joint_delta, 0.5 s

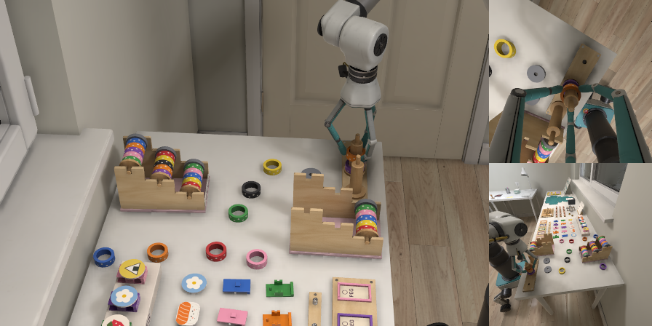R joints 63 91 -81 131 -103 74 58, 289 -342 72, -1 0 -100, -96 29 1, 36, tips 0 -24 198, 21 13 199, -22 13 199. Torso joints 325. Base. Camera 712 891 1115, -10 -76 -64, -99 15 -2

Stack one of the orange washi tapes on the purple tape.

R483490488490478478505485t500517495i475487491m525486491
